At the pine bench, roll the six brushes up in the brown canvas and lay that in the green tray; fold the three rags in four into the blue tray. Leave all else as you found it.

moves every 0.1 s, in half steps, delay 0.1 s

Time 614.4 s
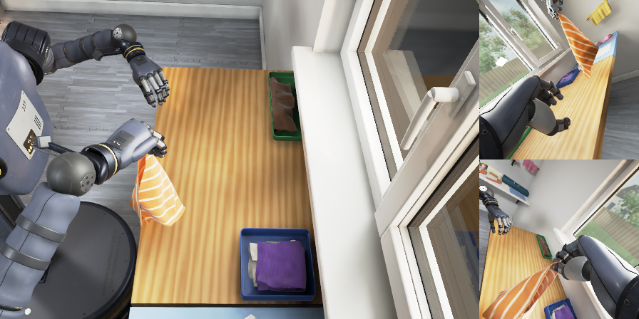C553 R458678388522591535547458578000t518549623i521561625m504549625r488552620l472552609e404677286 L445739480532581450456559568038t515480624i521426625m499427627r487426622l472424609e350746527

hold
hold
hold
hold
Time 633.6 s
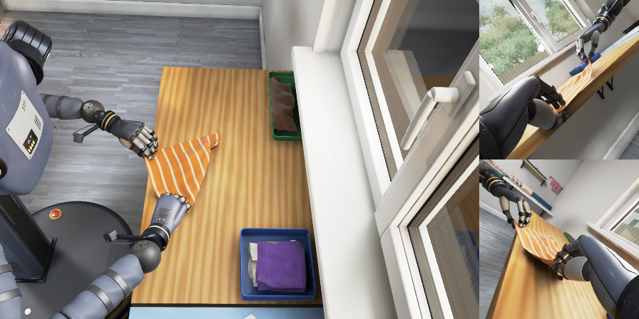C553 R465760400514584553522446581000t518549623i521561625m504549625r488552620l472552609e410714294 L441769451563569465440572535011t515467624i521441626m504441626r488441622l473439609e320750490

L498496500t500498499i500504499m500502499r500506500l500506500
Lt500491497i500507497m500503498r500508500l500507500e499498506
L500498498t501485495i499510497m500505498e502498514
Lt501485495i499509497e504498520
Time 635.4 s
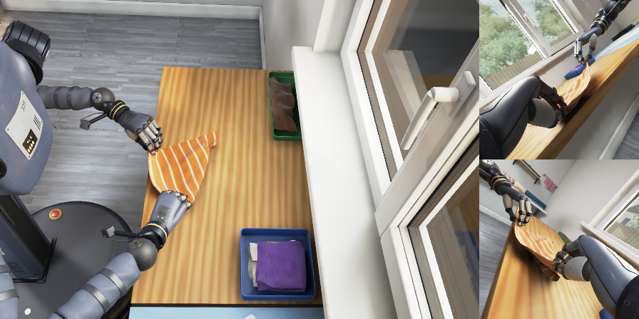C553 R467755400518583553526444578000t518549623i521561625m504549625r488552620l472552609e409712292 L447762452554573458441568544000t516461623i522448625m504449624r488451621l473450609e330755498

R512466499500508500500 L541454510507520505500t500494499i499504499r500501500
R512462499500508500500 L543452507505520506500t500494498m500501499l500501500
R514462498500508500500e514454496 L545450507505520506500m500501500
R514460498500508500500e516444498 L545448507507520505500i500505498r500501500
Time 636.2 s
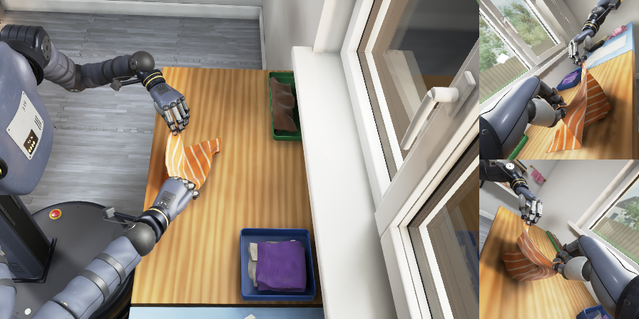C553 R473738400524583550535444576000t518549623i521561625m504549625r488552620l472552609e414693291 L464740455534581452453558566000t515460624i521448625m504448625r488453621l473451609e374757519

R500438500496498502500 L522432502506510503500
R500438500496496502500 L520432500504508504500e578468514
R498440500496496502500 L518432500504508504500e575466508
R494440499496496500500 L508434499504510504500
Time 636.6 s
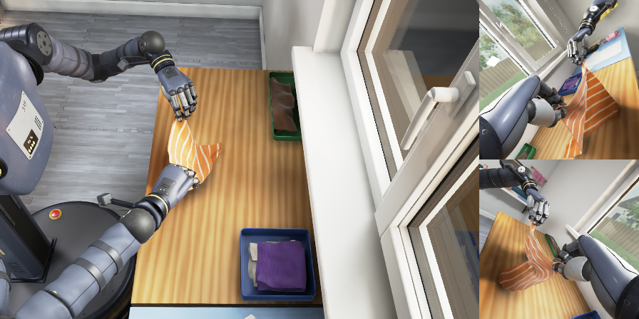C553 R473725399521585548534447578000t518549623i521561625m504549625r488552620l472552609e414682291 L469725455528584454456554572000t515460624i521448625m504448625r488453621l473451609e392749524

R486440498496494500500 L498436500504512504500
R478442498496492502500 L486440500504512502500
R472444497496490502500 L478444498504512502500
R470446497496490502500 L475448497504510502500
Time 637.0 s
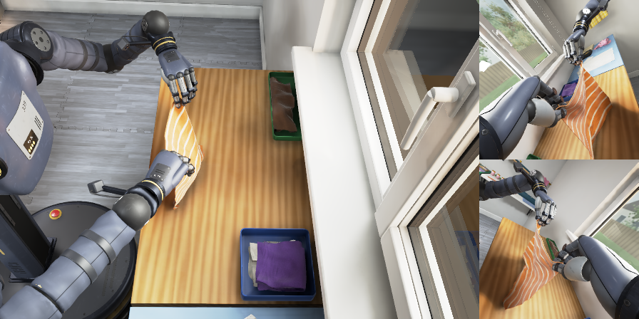C553 R469712399518587547531450581000t518549623i521561625m504549625r488552620l472552609e412676290 L468712455522587455462550578000t515460624i521448625m504448625r488453621l473451609e405741527

R474452499496492502500 L475452497504510502500
R482466498496494500500 L482464498502508502500
R488478499498496500500 L490478499502504502500
hold
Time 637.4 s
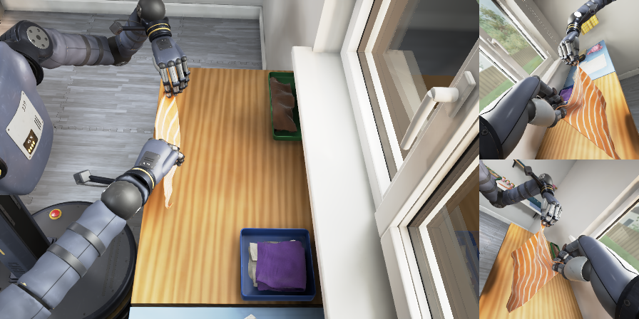C553 R464703398515588545527453584000t518549623i521561625m504549625r488552620l472552609e409674289 L463703455518588456466548581000t515460624i521448625m504448625r488453621l473451609e411734528

R498498500 L498498500500502500500
hold
hold
hold
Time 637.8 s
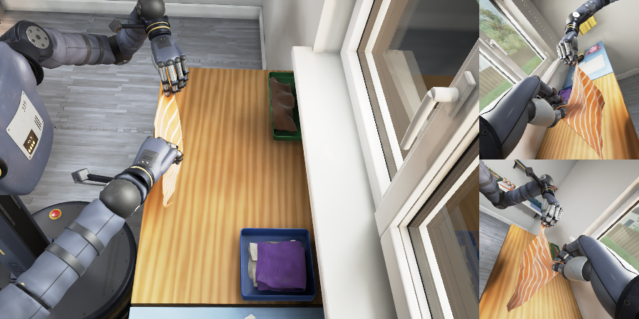C553 R463702398515588545526453584000t518549623i521561625m504549625r488552620l472552609e409673289 L462702455517588456467547582000t515460624i521448625m504448625r488453621l473451609e412733529

hold
hold
hold
hold
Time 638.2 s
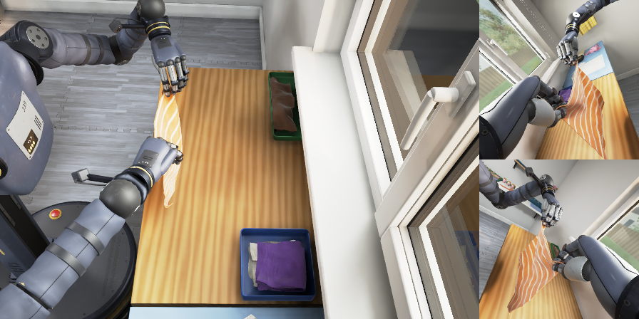C553 R463702398515588545526452584000t518549623i521561625m504549625r488552620l472552609e409673289 L462702455517588456467547582000t515460624i521448625m504448625r488453621l473451609e412733529

hold
hold
hold
L500498500
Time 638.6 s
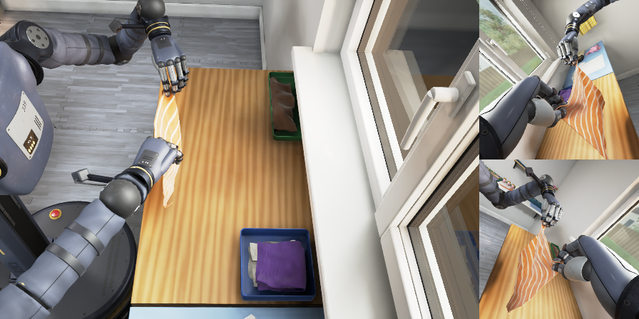C553 R463702398515588545526452584000t518549623i521561625m504549625r488552620l472552609e409673289 L462702455517588456467547582000t515460624i521448625m504448625r488453621l473451609e412733529

hold
hold
hold
L500500500
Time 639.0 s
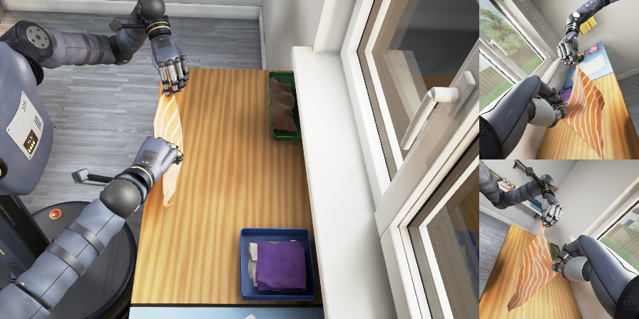C553 R463702398515588545526453584000t518549623i521561625m504549625r488552620l472552609e409673289 L463702455517588456467547582000t515460624i521448625m504448625r488453621l473451609e412733529

hold
hold
hold
hold
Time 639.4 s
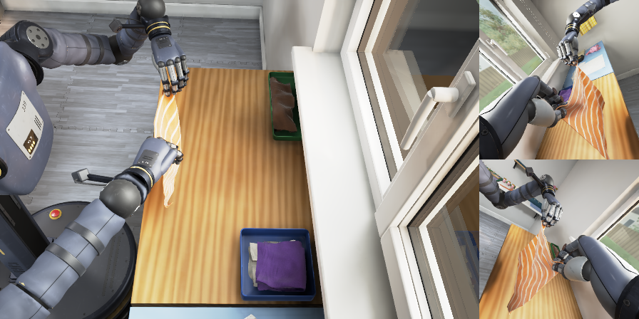C553 R463702398515588545526453584000t518549623i521561625m504549625r488552620l472552609e409673289 L463702455517588456467547582000t515460624i521448625m504448625r488453621l473451609e412733529

hold
hold
hold
hold
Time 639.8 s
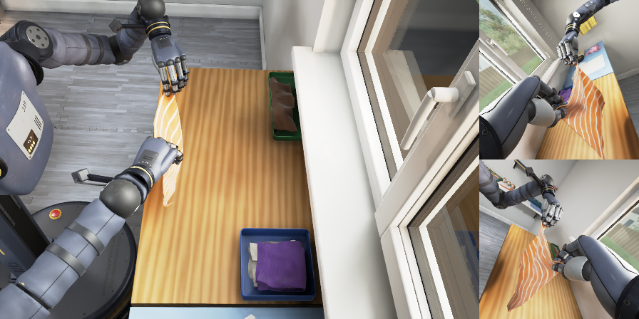C553 R463702398515588545526453584000t518549623i521561625m504549625r488552620l472552609e409673289 L463702455517588456467547582000t515460624i521448625m504448625r488453621l473451609e412733529

hold
hold
hold
hold
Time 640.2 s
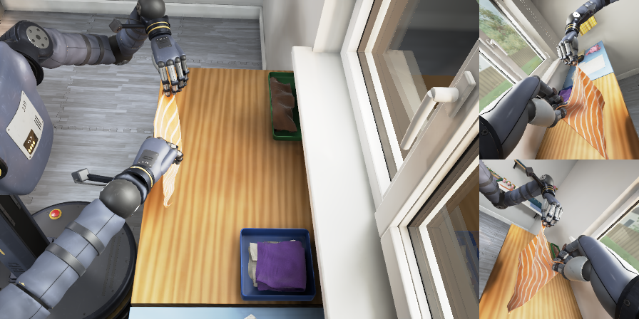C553 R463702398515588545526453584000t518549623i521561625m504549625r488552620l472552609e409673289 L463702455517588456467547582000t515460624i521448625m504448625r488453621l473451609e412733528

hold
hold
hold
hold
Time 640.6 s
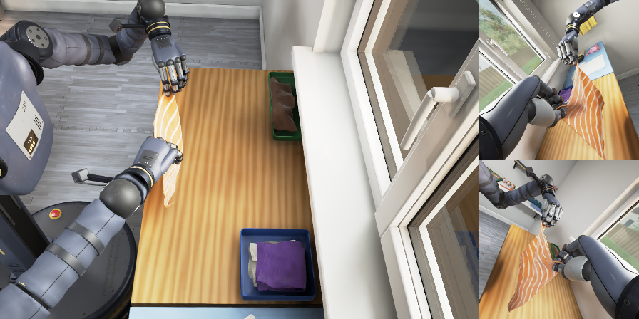C553 R463702398515588545526452584000t518549623i521561625m504549625r488552620l472552609e409673289 L463702455517588456467547582000t515460624i521448625m504448625r488453621l473451609e412733528

hold
R492500499498496500500e498494500 L492500499500502500500
R482500498498494500500 L482500498502506500500
R468500498496490500500 L467502496504510502500
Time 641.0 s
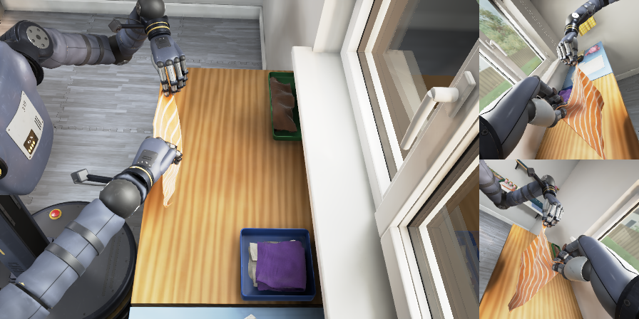C553 R462702398514588545525453585000t518549623i521561625m504549625r488552620l472552609e409673289 L461702454517588456468547582000t515460624i521448625m504448625r488453621l473451609e412733529

R455502497494486501500 L455502493504514502500
R447504496494484503500 L447502492506518501500
R443504494494482503500 L443504492506518501500e498500500
R445506494494482503500 L445506492506518501500
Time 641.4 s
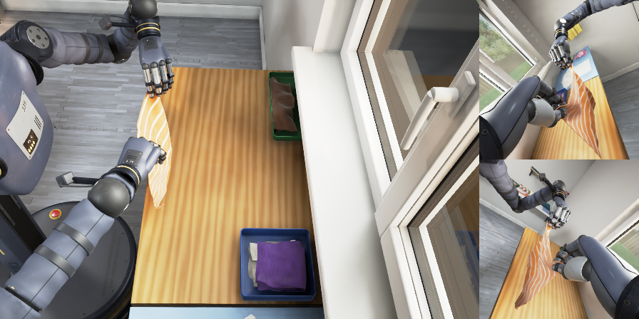C553 R452703397508590542516457589000t518549623i521561625m504549625r488552620l472552609e406674288 L451702453511590458477543587000t515460624i521448625m504448625r488453621l473451609e411732530

R449508496494484501500 L447508492506516501500
R455518497496488500500e485502494 L455518495504512502500
R464530498498492500500 L464530498502510502500
R470540499500494502500 L472540499500506500500
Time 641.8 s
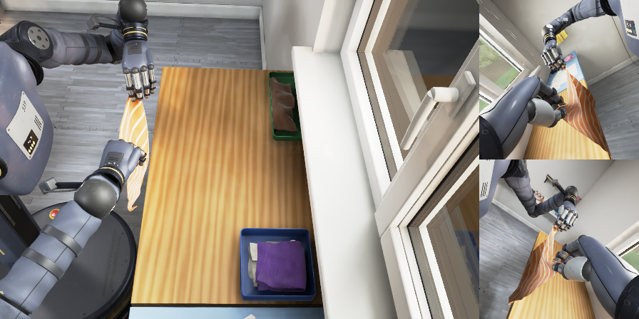C553 R441706396504592540507460591000t518549623i521561625m504549625r488552620l472552609e403675286 L440706452506592461486540591000t515460624i521448625m504448625r488453621l473451609e409734530

R478544498 L478544498498502500500
R492540499502500500500 L490540499496500500500
R504534500504504500500 L504534502496496500500
R522526500504508500500 L522524502496492500500
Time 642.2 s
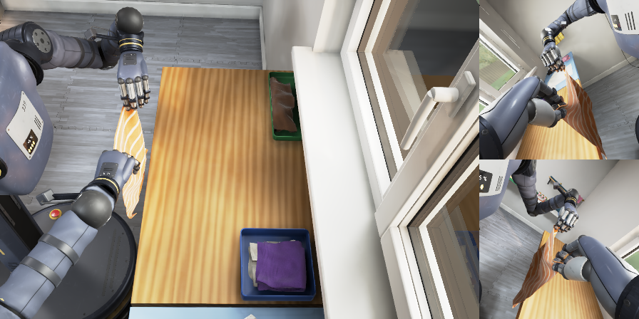C553 R437715396503591541506459591000t518549623i521561625m504549625r488552620l472552609e401679285 L436715451506591459487542590000t515460624i521448625m504448625r488453621l473451609e399740530

R536516500504512500500 L536516502496488498500
R544510499506514499500 L544512501496486498500
R546508501506514499500 L546510501494484499500e500514484
R548508501506514497500 L546508501494484499500e500516482
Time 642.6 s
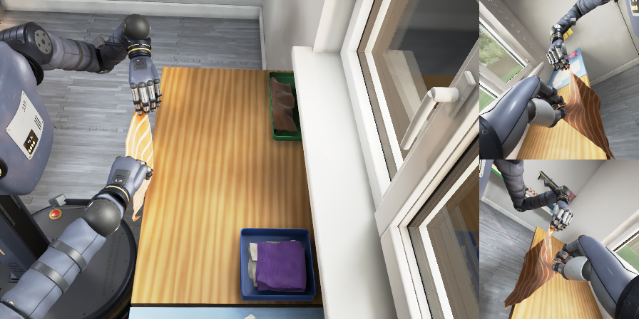C553 R445718396507589544514455588000t518549623i521561625m504549625r488552620l472552609e402681285 L445718452510589456479545587000t515460624i521448625m504448625r488453621l473451609e396744529

R548510499506516497500 L549510503494482499500e500512486
R550512499506518497500e513496507 L550512500494480497500
R552512500506518499500 L550512500494480497500
R552512500506518497500 L551512502496480496500
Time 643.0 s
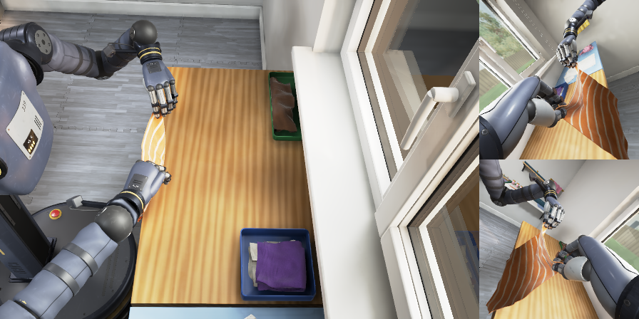C553 R457721396513587547524451584000t518549623i521561625m504549625r488552620l472552609e405681286 L456721452518587454468549581000t515460624i521448625m504448625r488453621l473451609e396747525

R552514500506520497500 L553514502496480496500
R552514500506520497500 L552514500494480497500
R552514500506518497500 L550514500494480497500
R548516501506518497500 L550514500496482496500t501493498i499505498m500501499
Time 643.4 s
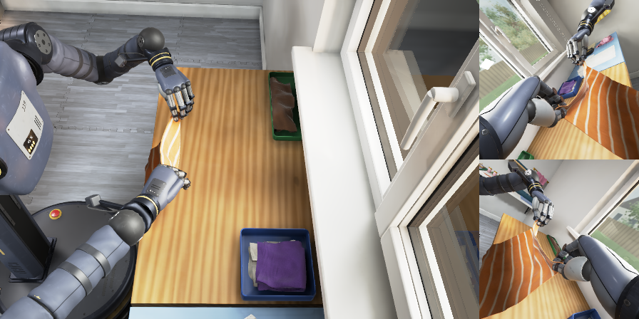C553 R469724397521585548535447577000t518549623i521561625m504549625r488552620l472552609e409681288 L468724452526584453458554573000t515460624i521448625m504448625r488453621l473451609e397749522

R548518501506518497500 L548518501496484496500t501494498
R548518501504516496500 L546520501496486496500
R544520501504516496500 L544520501498486496500
R544520499504516498500e531472527 L544518501498488496500e507514475
